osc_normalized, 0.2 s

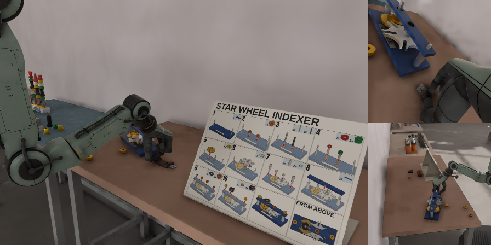R 517 117 11, 0 0 -100, 87 50 0, 6, tips 23 37 129, 24 71 131, 8 52 82, -13 49 74. Base. Camera 107 -821 442, 47 84 -27, 87 -49 -1

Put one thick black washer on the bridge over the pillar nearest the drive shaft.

[0.000, 0.000, 0.022, 0.000, 0.000, 0.000, 1.00, 0.000, 0.000, 0.000, 0.000, 0.000, 0.000, 0.000, 0.000, -0.017, 0.000, 0.007, -0.018, 0.000, 0.000, 0.000]
